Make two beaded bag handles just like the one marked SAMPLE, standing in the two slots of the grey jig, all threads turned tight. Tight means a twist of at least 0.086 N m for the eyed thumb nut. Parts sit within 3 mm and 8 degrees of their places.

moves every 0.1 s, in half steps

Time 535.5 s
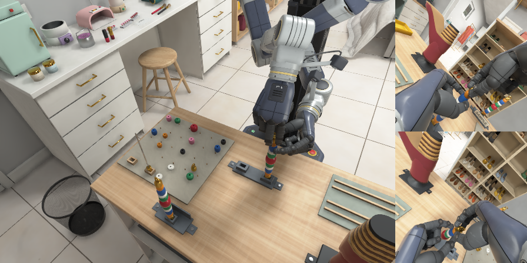C545 R533616353500600500448500414009t515535624i524557625m506560625r490542557l478541551e544606442 L534625353407518468468500595006t516467625i516438625m507455563r490457556l478459551e573612472

R501498502500596500500
R501498502500596500500
R501498502501592502500
R501498502501584502500
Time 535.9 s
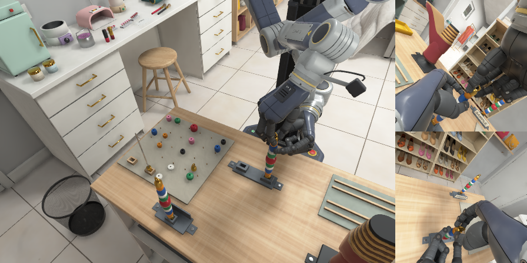C545 R534616353500600500405500469009t515535624i524557625m506560625r490542556l478542551e550594436 L534625353407518468468500595006t516467625i516438625m507455563r490457556l478459551e573612472

R502498504500570500500
R500498504500552500500t501508498i499496499m500495498
R500498504500528500500t500503499i500499499m500498499
Rt500499500i500501500m500501500
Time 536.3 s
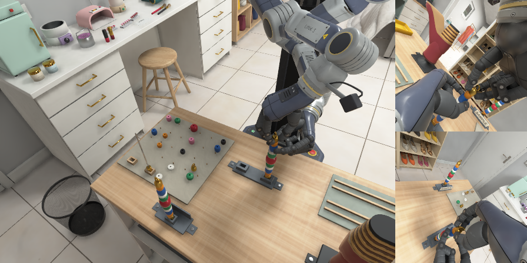C545 R533616353499600500400499501010t515534624i525558625m506561625r490542556l478542551e550578429 L535625353407518468468500595006t516467625i516438625m507455563r490457556l478459551e573612472

Rt500498500i500502500m500502500
Rt500497500i500503500m500503500
Rt500496500i500504500m500504500
hold
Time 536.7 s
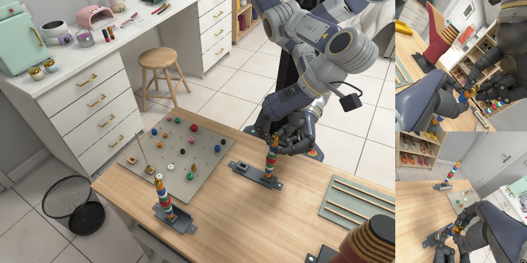C545 R534616353500600500400500501018t515530624i525562625m506565625r490542556l478542551e550578429 L535625353407518468468500595006t516467625i516438625m507455563r490457556l478459551e573612472

Ri500504500r500499502l500499501
Rt500499500i499503500r500497503l500500503
Rr500499506l500499504
Rr500499504l501497504
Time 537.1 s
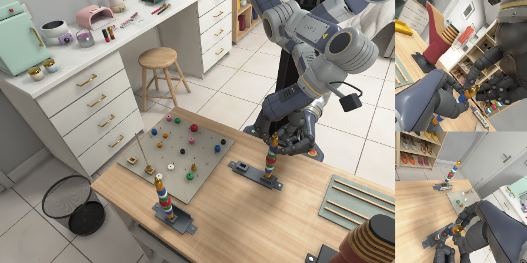C545 R534616353500600500400500501022t515528624i524565625m506565625r490540561l478541555e550578429 L535625353407518468468500595006t516467625i516438625m507455563r490457556l478459551e573612472

Rl501498505
Rr500500502
R499498503500498500500r500500502
R499498503500480500500r500500502l500500501
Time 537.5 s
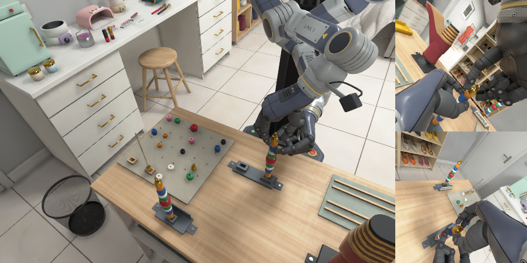C545 R533615353500600500400500498022t515528624i524565625m506565625r490540564l479539559e550578429 L535625353407518468468500595006t516467625i516438625m507455563r490457556l478459551e573612472

R500498504500458500500r500500502l500500501
R500500504500438500500r500500502
R499500503500422500500
R499500503500412500500r500500501
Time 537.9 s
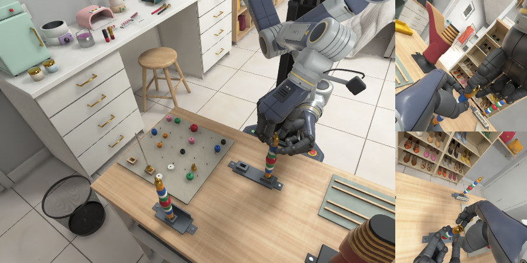C545 R534616353500600501414500449022t515528624i524565625m506565625r490540566l478539560e550596436 L535625353407518468468500595006t516467625i516438625m507455563r490457556l478459551e573612472

R499498503500406500500
R499498503498406501500
R499498503499406498500
R499498503500404500500
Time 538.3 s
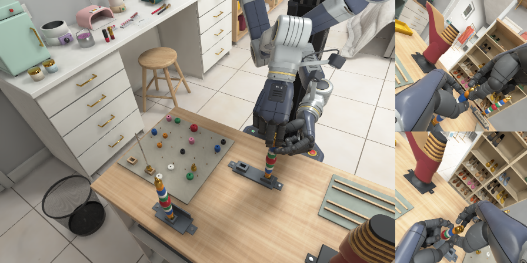C545 R533616353500600500470500405022t515528624i524565625m506565625r490540566l478539560e544607442 L534625353407518468468500595006t516467625i516438625m507455563r490457556l478459551e573612472

R499498503500404500500
R499500503499406498500e466488486
R498500501499406498500
R499498503500404500500
